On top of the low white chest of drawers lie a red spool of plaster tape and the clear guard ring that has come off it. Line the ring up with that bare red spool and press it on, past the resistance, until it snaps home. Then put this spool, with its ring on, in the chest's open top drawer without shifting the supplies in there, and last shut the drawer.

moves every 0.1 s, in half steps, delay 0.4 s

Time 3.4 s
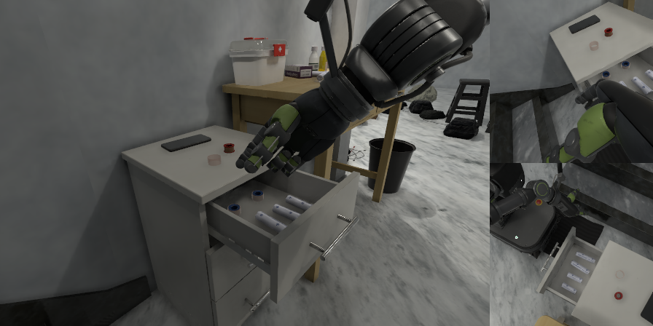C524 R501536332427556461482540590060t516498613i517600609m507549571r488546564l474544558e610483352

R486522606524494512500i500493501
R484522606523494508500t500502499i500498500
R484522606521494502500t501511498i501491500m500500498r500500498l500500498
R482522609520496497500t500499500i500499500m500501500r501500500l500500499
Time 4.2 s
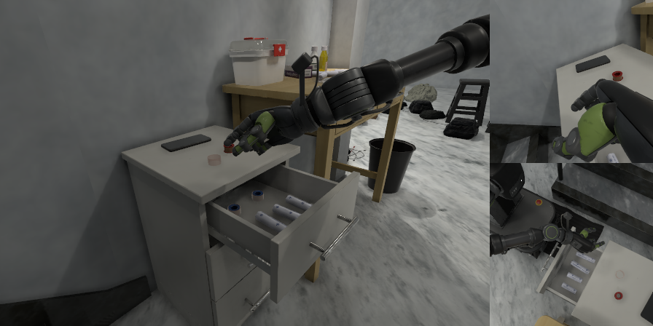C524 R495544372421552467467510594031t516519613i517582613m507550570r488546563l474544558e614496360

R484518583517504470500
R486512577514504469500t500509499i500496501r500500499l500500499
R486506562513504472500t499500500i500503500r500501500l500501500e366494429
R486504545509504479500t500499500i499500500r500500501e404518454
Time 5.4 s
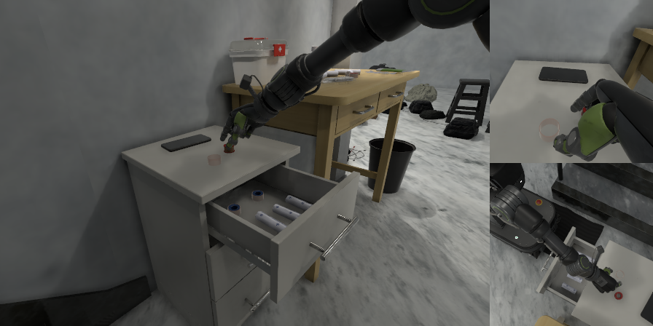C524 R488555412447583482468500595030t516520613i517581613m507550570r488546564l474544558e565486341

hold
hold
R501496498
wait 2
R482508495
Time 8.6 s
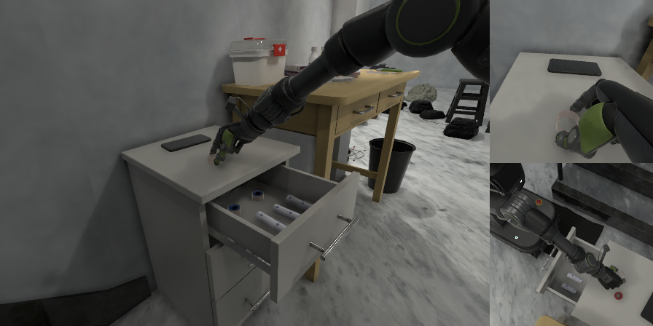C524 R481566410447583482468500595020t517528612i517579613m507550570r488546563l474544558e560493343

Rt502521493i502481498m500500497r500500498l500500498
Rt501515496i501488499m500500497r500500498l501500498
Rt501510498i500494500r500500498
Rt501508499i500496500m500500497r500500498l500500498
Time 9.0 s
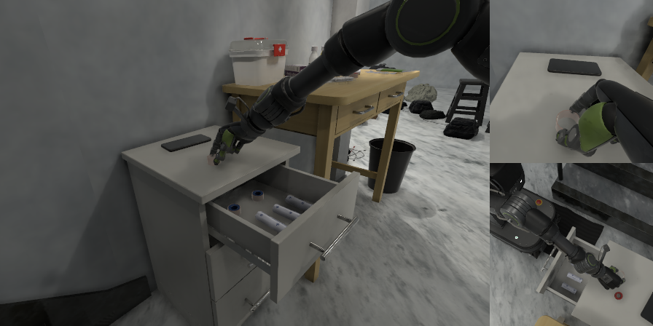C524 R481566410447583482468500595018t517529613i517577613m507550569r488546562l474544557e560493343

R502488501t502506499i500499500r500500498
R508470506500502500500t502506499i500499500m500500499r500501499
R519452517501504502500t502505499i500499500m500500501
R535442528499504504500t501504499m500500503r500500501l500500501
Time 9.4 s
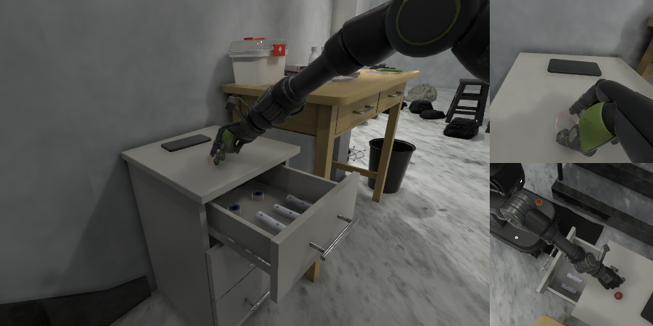C524 R481566410447583482468500595018t516528613i517575613m507550565r488546560l475544555e560493343

R552452544498506509500t500503499i500499500r500500502l500500502
R563476557497510513500i500499500m500500503r500499503
R569498564495512514500i500499500l500500502
R569508562495510514500t500503500i499500500m500500502r500500502
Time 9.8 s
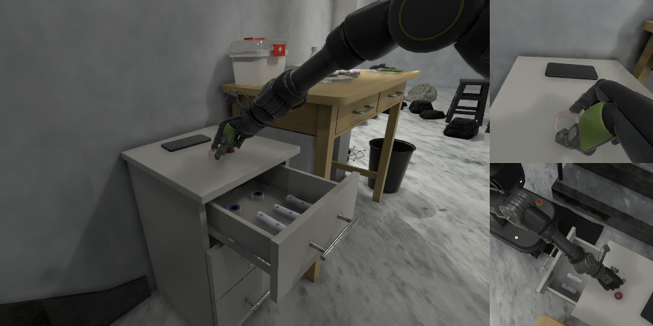C524 R482561412446582483469500595019t517528614i517577613m507550564r488547558l474544553e561491342

R560506552497510511500l500500502
R547504541498508509500m499500502r500500501
R527500524500506506500t500502499i500499500
R513500509r500500501
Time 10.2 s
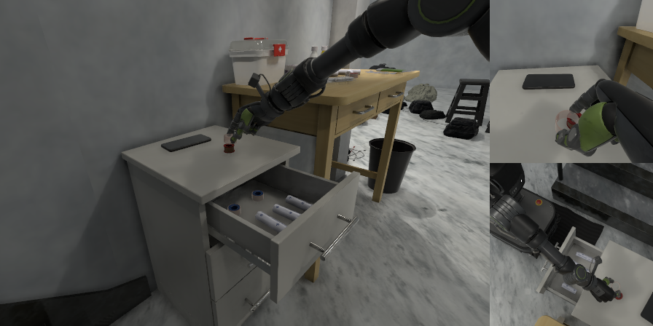C524 R494555423439578485475500597020t516528613i517577613m507550567r488546561l474544555e570489348

hold
hold
Rt501505499i501495500m500500499r500500499
R496498499501500502500m500500498r500500498l500500498
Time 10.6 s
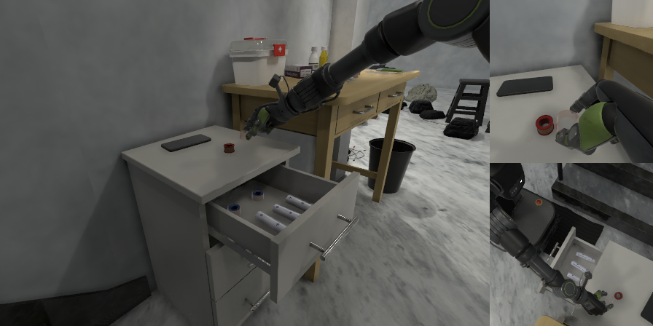C524 R503556432433573487480500598020t516528614i517579613m506550569r488546562l474544557e579491355

R481506497497498511500
R466516497496498522500t501506499i500496500m500500498r500500498
R458522497494500524500t501507499i500495500m500500498r500500498l500500498
R458518497496502522500t501509498i500493500m501500497r500500498
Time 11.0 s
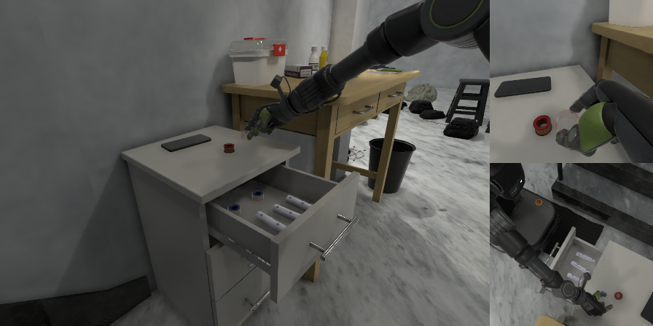C524 R504557432433573487481500598019t516528613i517578613m506550569r488546562l474544557e579491355

R465510495497500513500i500492500r500500498l500500498
R474504495500500506500t500507498i500493500m500500497r500500498l500500498
R480498495t500505499i500495500
R484498494t500504499i500496500m500500499r500501499
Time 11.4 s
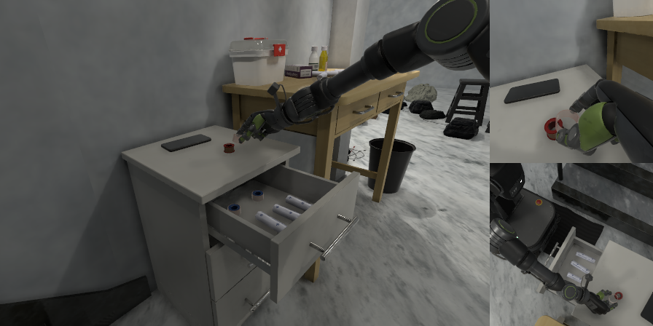C524 R497560432424563484480501598018t517529613i517578613m506550567r488546560l474544555e582498359

R488500495503500487500i500497500m500500501r500500501l500500501
R488498495505500474500t501504499i500498500m500500502l500500502
R488494495507500467500t501503499i500499500m500500503r500500502
R489496497508502469500m500500503r500500502l500500502
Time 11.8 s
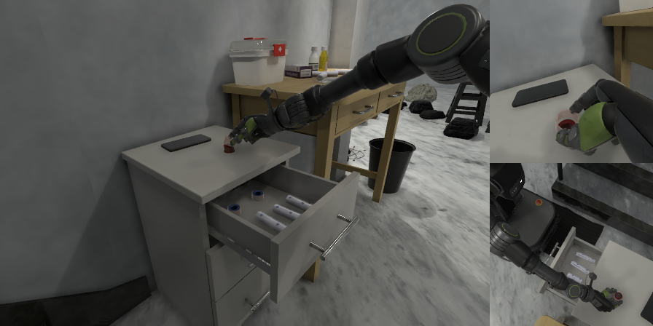C524 R491561431421560484480500598019t516529613i517577613m506550564r488546558l474544552e580503361

R491502498507502471500i500499500m500500503r500500502l500500502
R493506498506500476500t500502500r500500502
Rm500500502r500500502
R499500498l500500501
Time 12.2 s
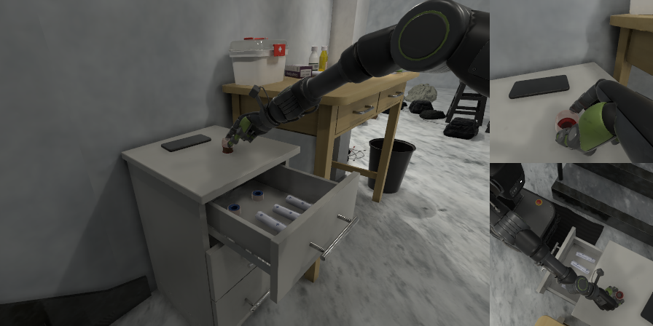C524 R490561430433573486480501598019t517528613i517578613m507550566r488547559l474544554e570500355

Ri499500500
Rr500500501
Rm500500501l500500501
R499500498501500498500t500506498i500496500
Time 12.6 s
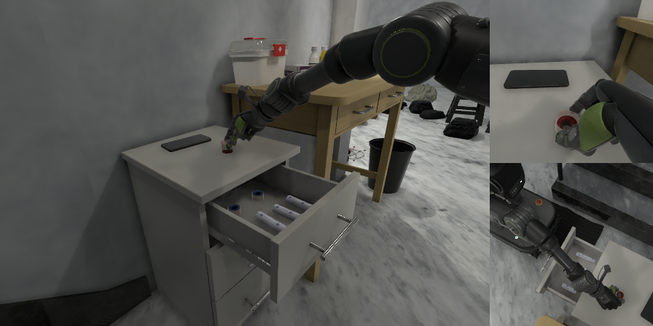C524 R489563431443581488480500598020t516527614i517578613m507550568r488547561l474544556e561502349

R499504498501500496500t501511497i501490500m500500499r500500499l500500499
R499508498501500496500t502516495i502485499m500500497r500500498
R499510498l501500498
R499510498m500500497r500500498l501500498
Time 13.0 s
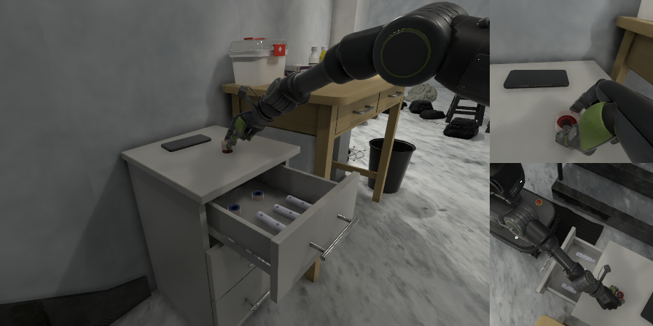C524 R489563431443581488480500598020t517528614i517578613m507550569r488547562l474544557e561502349

R499510498m500500497r500500498
R501512498t502516495i501486499r500500498l500500498
R501514498m500500498r500500498l500500498
R501514498t502519494i502482498m500500498r500500498
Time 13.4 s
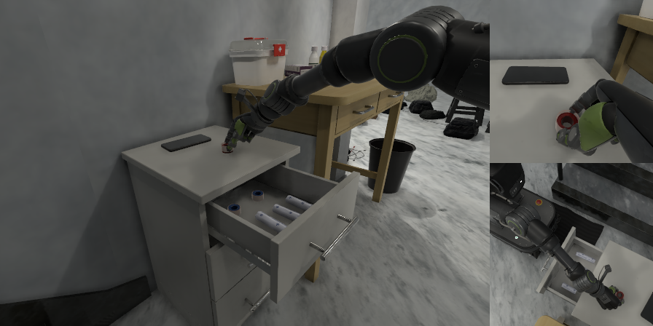C524 R488565431445582489480500598017t516530613i517577613m507550567r488547561l474544555e560503349

Rt502522492i503479497m500500498r500500498l500500498
R499512498t502525490i503476496m500500498r500500498
Rt503528488i504474495m500500498
Rt503531487i504471494r500501498l500501499
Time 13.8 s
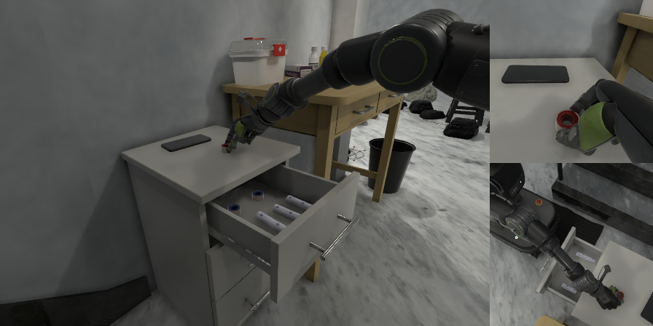C524 R489566431444582489480500598017t517530613i517577613m507550564r488547558l475544553e560504349

R501510498t503527489i504474495m500501499
R501502498t501520493i502481497
R501492498t500515496i501486499
R499484498t500511497i501490499
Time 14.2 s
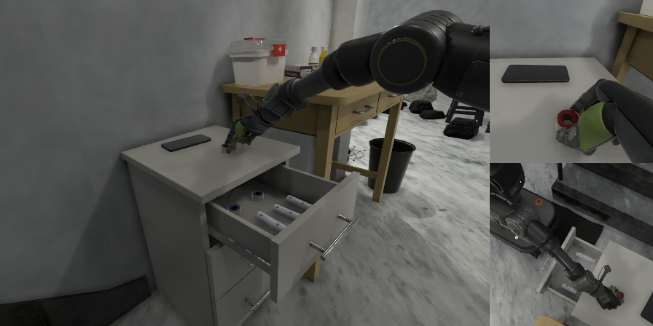C524 R488566431444582489480500598016t517530613i518576613m507550562r488547556l475544552e560504349

R501476498t501509498i501492500
R504466493502490499500t502508498i501494500
R511460487501480498500t502507498i500497500m500499501r500500501l500500501
R519460480503470497500t501505499i499499500m500499502r500500502l500500502
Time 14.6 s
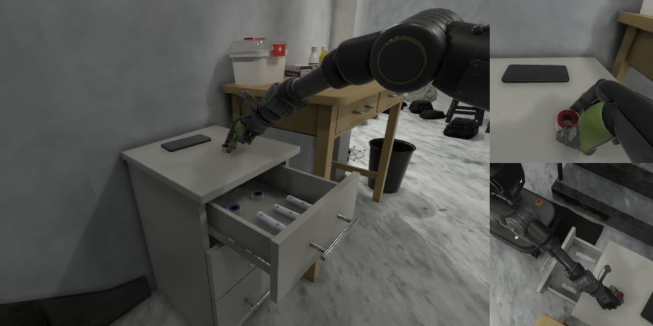C524 R489566431445582489480500598018t516530613i517577613m507551561r488548555l474545551e560504349

R526466474503464497500t501504499m500499503r500499503l500499503e532470512
R529476471505460496500t500501500i500501500m500500504r500499503l500499503
R529486471505458495500t500503499i500499500m500500504r500499503l500499503
R531494471503458495500t500505499i500496500
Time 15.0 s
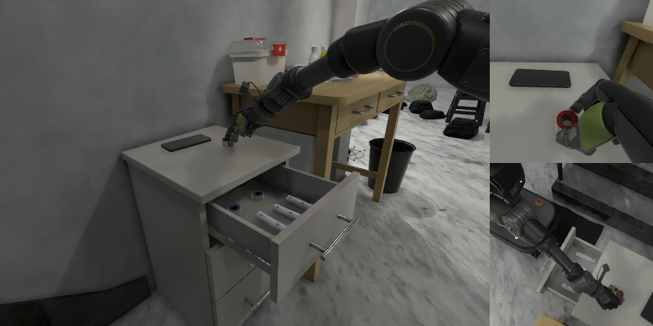C524 R490559429447583485472500596019t516528613i518577613m507550562r488547556l474545551e562500349

R531496469503458495500t501508498i501493500m500500501l500500501
R531496469503458497500t501510498i501491500m500500498r500501498l500500498
R530498467503458497500r500500498
R531498469505458495500t501509498m500500497r500500498
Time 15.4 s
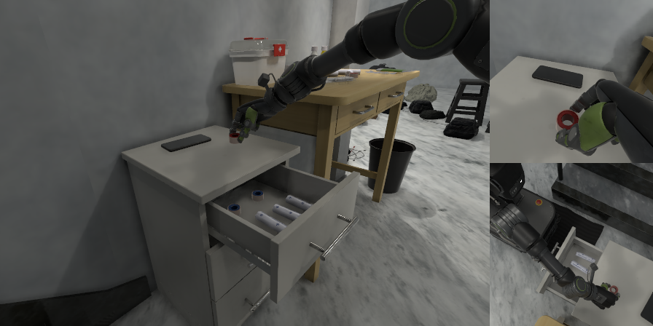C524 R496556423455585474447498585019t516529613i517578613m507550566r488546559l474544555e569495351

R530498467505458495500t501504499i500498500r500500498
R531496469503458497500t501503499i500499500m499500500r500501500
R532498466503458497500m500500502r500500502l500500501
R532498466503458497500t500502500i500501500m500500504r500500503l500500502
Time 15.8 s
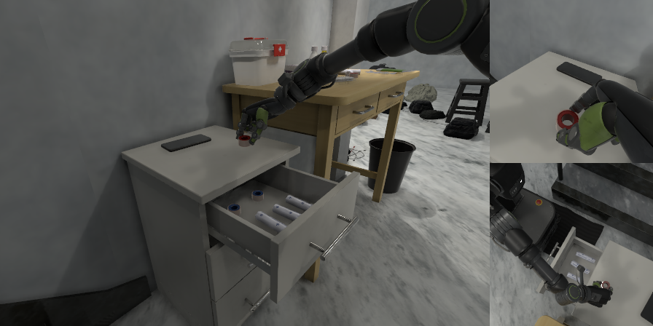C524 R502556417466587464425498566018t516529614i517577613m507550565r488547558l474544553e575494354

R532498464503458497500t500503499i500499500r500499503l500500503
R534500466503458497500t500506499i500496500l500500502
R534500464503458497500t501507498i501493500m500500499r500500499l500501500
R533498462503458497500t501509498i501491500m500500498l500500498
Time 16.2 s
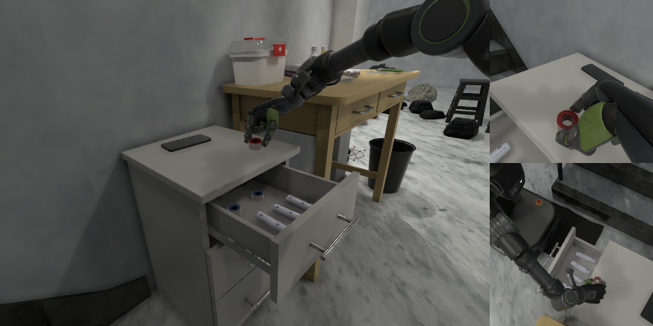C524 R509556411479589459409498542019t517528613i517577613m506550565r488547559l474544553e578495356

R533498462502460499500m500500497r500500498
R535498461502458499500t501508498i500493500r500500498l500500498
R535498461502458499500t501504499i500497500m500500498
R535496461502458499500i500499500m500500501r500501500e495496497
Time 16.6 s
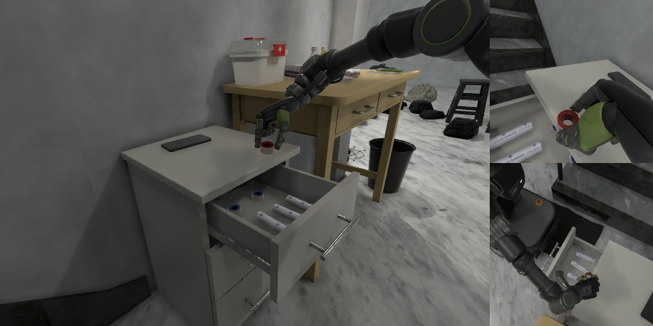C524 R516556404493590458401499514018t516529613i517578613m507550567r488546560l474544555e580496357

R535498461502458499500t501503499r500500501l500500501
R535502461504458499500i500499500m500500503r500500502l500500502
R533506462502458499500t501505499i500497500
R532512464502458501500t501507499i500495500m500500501
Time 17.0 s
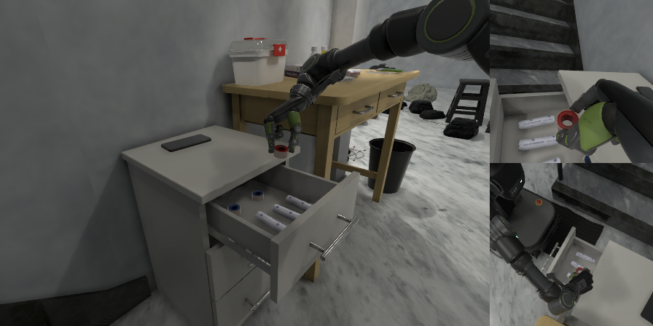C524 R523556397505591459401499485019t516529613i517577613m507550564r488547558l474545553e581496358

R527522470502458501500t501509498i500493500m500500499r500500499l500500499
R524534473502458499500m500500498r500500498l500500498
R518544476502460499500t501507498i501494500m500500497
R514542482502468499500t500503499i500499500m500500499
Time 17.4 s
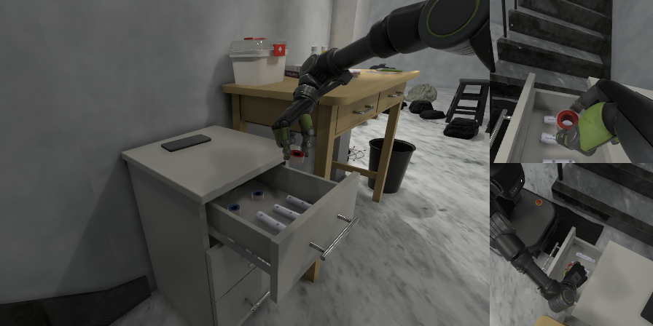C524 R530557390516592464410499457019t517529613i517577613m507550567r488547560l474545555e580494357

R509534487502476499500m500500501r500500501l500500501
R506518492502486499500m500500502r500500502
Rt501506499i500497500
Rt501508499i500495500
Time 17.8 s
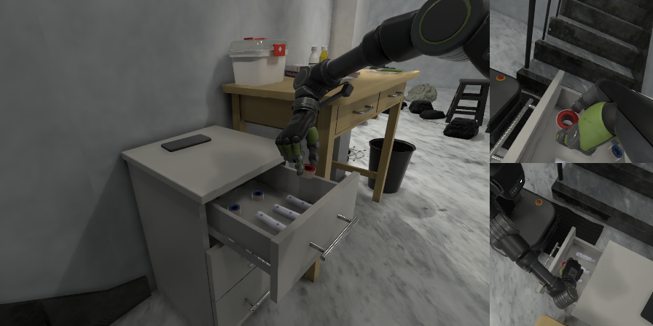C524 R535564385525593471425499434018t517529613i517577613m507550564r488547558l474545553e578496357

R499498498t501508498i500494500m500500499r500500499
Rm500500498r500500498l501500499
Rt501506498i500496500
Rt501505499i500497500
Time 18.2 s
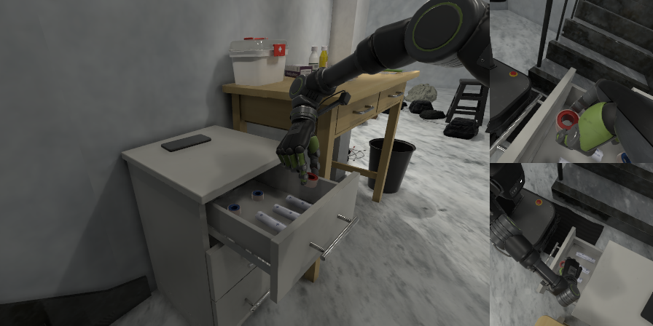C524 R536568384527593474431500427019t517529613i517577613m507550566r488547560l474545554e576498357

R500502500m500500501r500500501
R502522499t500506499i500496500l500500501
R502546499i500495500
R504574499r500500499
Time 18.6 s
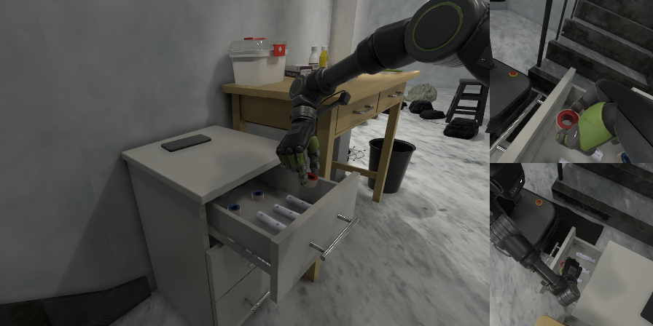C524 R536568384527593474431500428018t517529613i517577613m507550564r488547558l475545553e576498357

R504590499t501506499i500496500m500500499
R504596499t501505499i500497500
R502588499t501503499i500499500m500500501r500500501
R500568500t501502499m500500502r500500502l500500501
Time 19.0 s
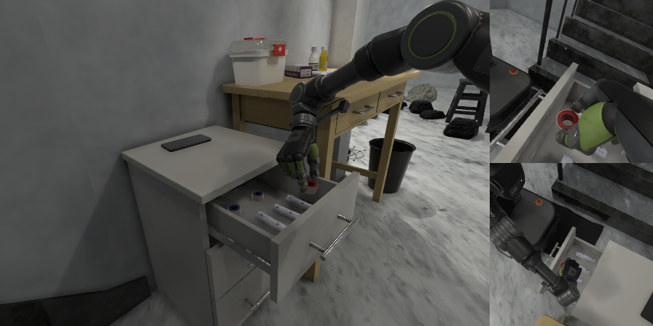C524 R536574384527593474431500428019t516529614i517577613m507550565r488547559l475545554e576500358

R499550498m500500503r500500503l500500502
R499536498t500505499i500497500
R499530498m500500501r500500501l500500501
R500518500t500502500i500499500m500500499r500500499l500500499
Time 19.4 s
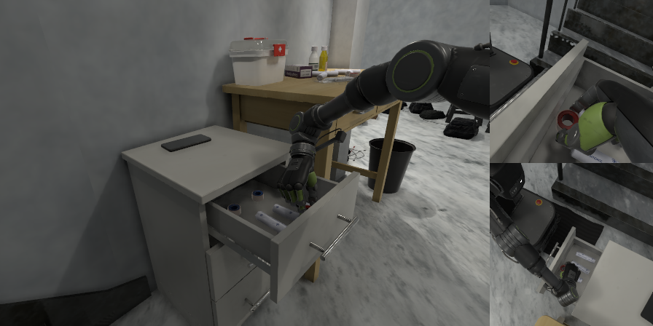C524 R537592384527593474431500428019t516528614i517578613m507550565r488547558l475545554e574512361

Rt500499500i500501500
Rt501498500i500502500
Rt500498500i499503500
Rt500497500i499503500
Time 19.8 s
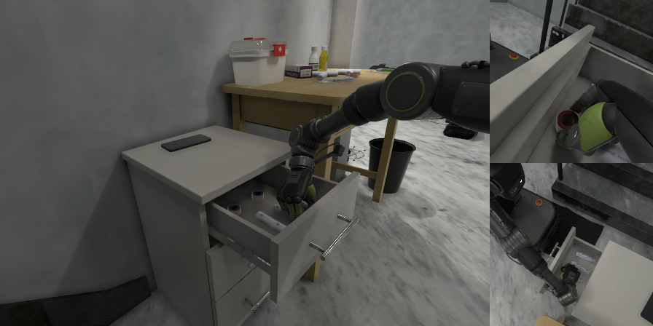C524 R537600384527593474431500428019t516528613i517577613m507550568r488547561l474544556e573520361

Rt500495500i500504500
R499498498t500494500i500502500m500500502r500500502l500500502
Rt500495500i500499500r500500503
Ri500499500l500499503
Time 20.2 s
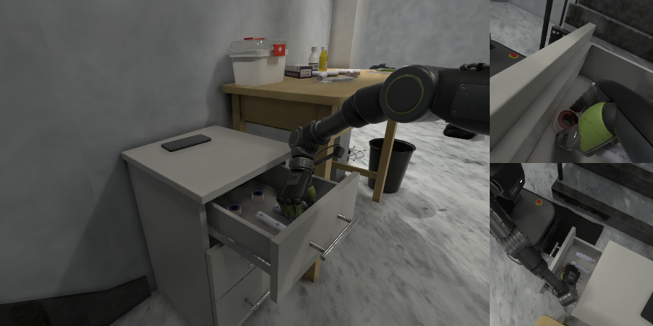C524 R537601384527593474431500428022t517526614i517579613m507550567r488546560l474544555e573521361

Rm499500502r500500502
hold
Rm500500502
hold
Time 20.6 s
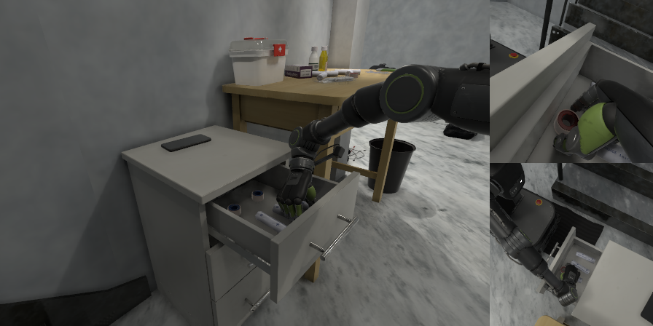C524 R537601384527593474431500428028t517521614i517581613m507550568r488546562l474544556e573520361

hold
R499476498503500503500
R501448498505500505500e505438496
R501418498508500508500
R501402498511500509500
R501394498511500511500
R506392492512498513500
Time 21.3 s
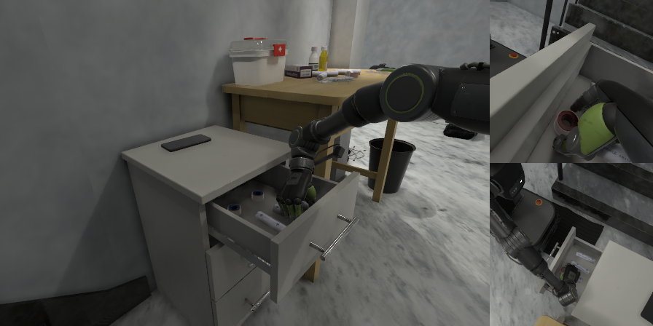C524 R537600384527593475431500428029t516520614i517581613m507550570r488546563l474543558e573519361

R523408477515498517500
R543426459518500520500e576396452
R562456439521500523500e592404443
R575482427521500523500
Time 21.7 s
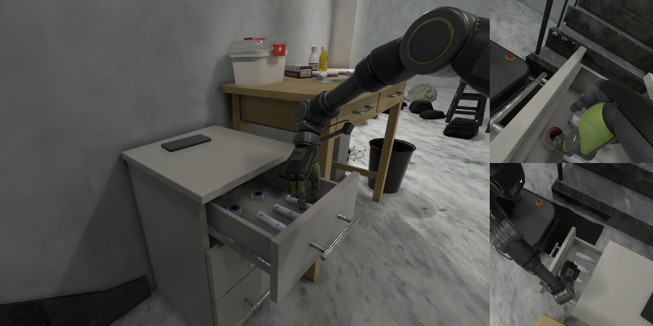C524 R537582384520596481431501428029t516520614i517581613m507550570r488546563l474543558e578500358

R579508424523500525500
R572526428523500525500e600466448
R551554444521498523500e572494476
R532582464520498521500e551522511
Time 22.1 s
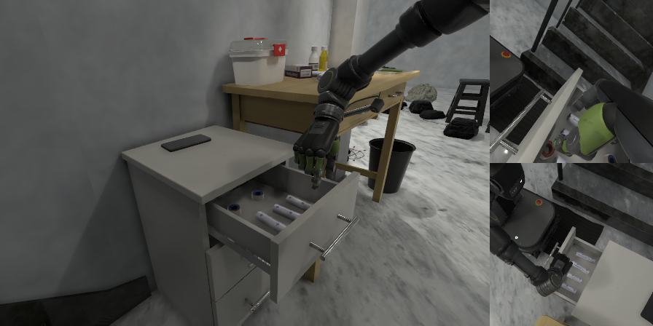C524 R544567378507600494431500428029t516520614i517581613m507550570r488546563l474543558e592480350

R514598484518500520500e543548542
R507598494517500516500e542564553
R501580498514500513500
R499558498511500509500
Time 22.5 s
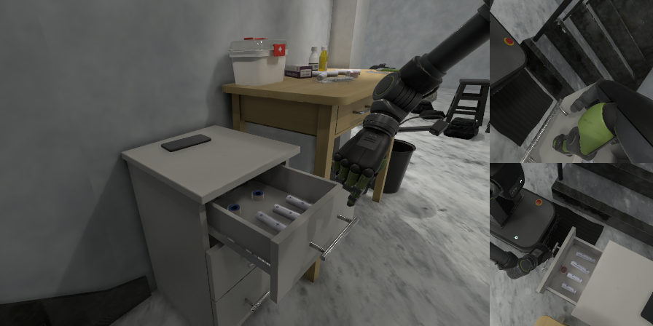C524 R558572365489599511431500428029t516520614i517581613m507550570r488546563l474543558e612472340

R499530498505500505500
hold
hold
hold
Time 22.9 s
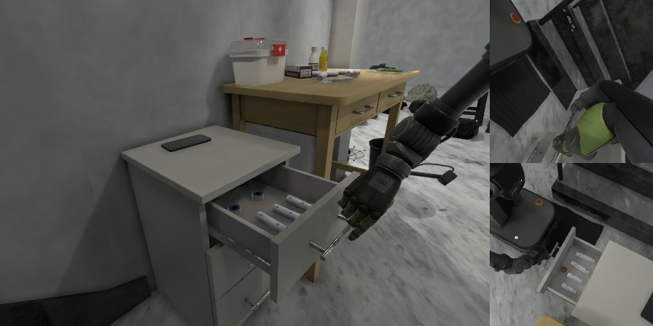C524 R559591363477595522431500428029t516520614i517581613m507550570r488546563l474543558e620484349

hold
hold
R498498501
hold
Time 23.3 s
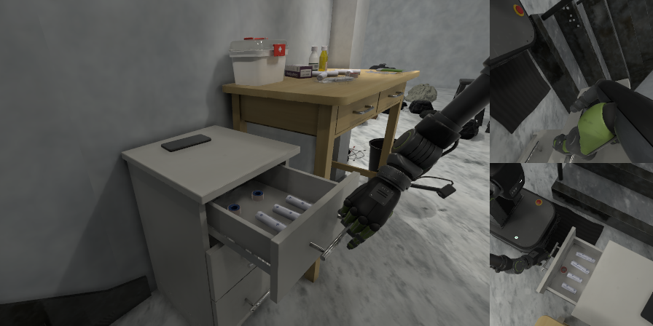C524 R559595363475594524431500427029t516520614i517581613m507550570r488546563l474543558e623488351

R498500501
hold
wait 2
R489498507
R480498518
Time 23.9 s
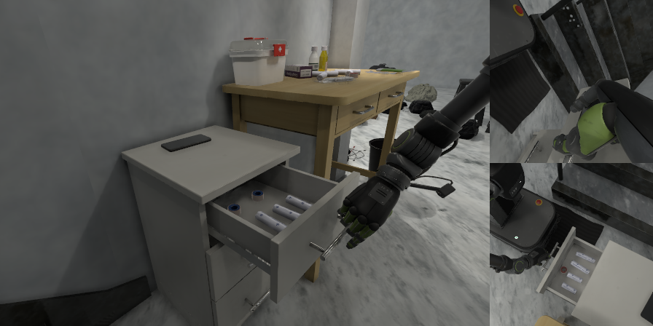C524 R559595363475594524431500427029t516520614i517581613m507550570r488546563l474543558e622488351

R470500527501500502500
R465500532503500503500
R452498544505500505500t498503499
R444498553508500506500t498508498i500495500m500500498r500500499l500500499
R437498559508500508500t498510498i500494500m500499497r500500498l500500498
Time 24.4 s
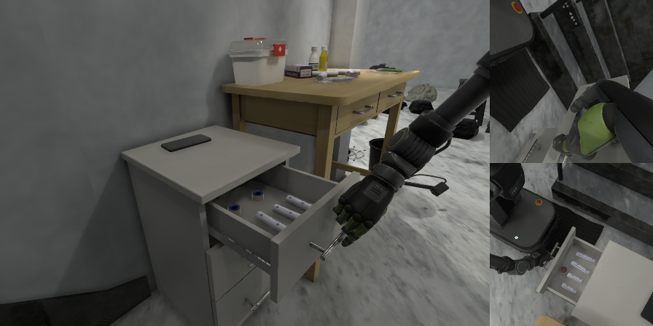C524 R557595365475594523431500427029t518520614i517581613m507550570r488546563l474543558e621488352

R436496561508500508500i500493500l501500498e463526525
R435496559508500508500t498505499m500500497r500500498l501500498e458524522
R437496557508500508500t498501500i500498500m500500497r500500498l501500498
R439496556508500508500t497498500i499501500r500500498l500500498
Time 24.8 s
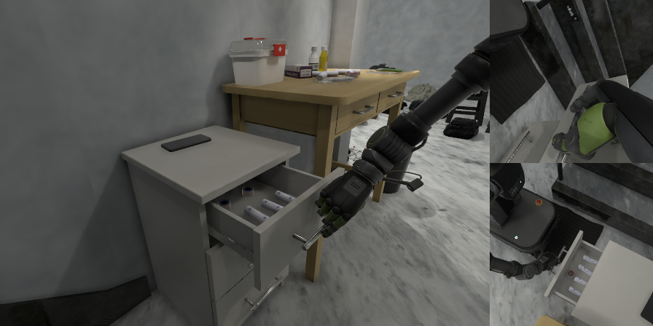C524 R548595374472592526431500427026t519523613i518579613m507550570r488546563l474543558e617492356

R439496556508500508500t497496501i499502500m500500498r500500498
R444496553506500507500t497496501i499503500m500501500l499501500
R454496544506500507500t497495501i499503500m500501501r499500500
R467496532i499503500m500500502r499500501
